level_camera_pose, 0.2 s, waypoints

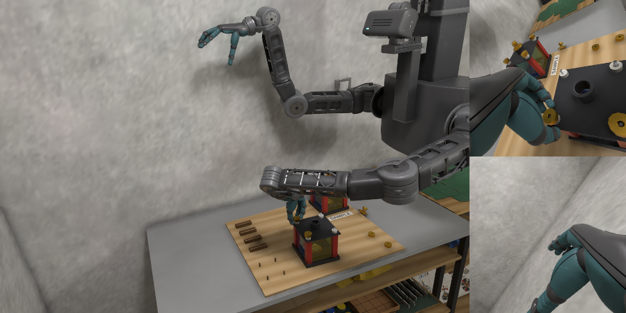R -77 121 1204, -58 80 -13, -78 -59 -19, 96, tips 15 -12 123, 21 106 124, 4 106 125, -13 107 122. L 148 686 999, 0 100 -1, -65 -1 -76, 33, tips 15 -23 124, 24 -70 125, 6 -71 125, -10 -40 65. Base. Camera 830, -4 39 92, 99 10 0
R481530551442580487422441481096t500500500i500500500m500500500r500500500 L537672500500600499435499424033t500500500i500500500m500500500r500500500 B500500500

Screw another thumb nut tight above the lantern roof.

R481530551443581488421441480096 L537672500499600500477500403033m500499500
